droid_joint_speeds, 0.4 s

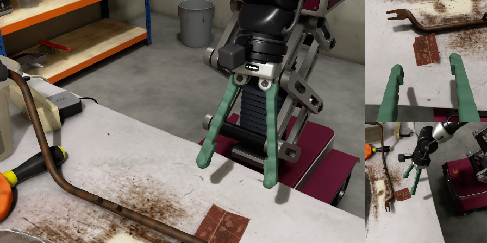R joints -48 65 -41 84 -115 -29 -31, 679 267 784, 37 6 -93, 17 -98 0, 84. Torso joints 176. Camera 1118 496 1183, -67 -50 -55, -59 81 -1

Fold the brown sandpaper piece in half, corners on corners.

[0.05, 0.11, 0.00, -0.17, -0.01, -0.07, 0.07, 0.39, 0.000]
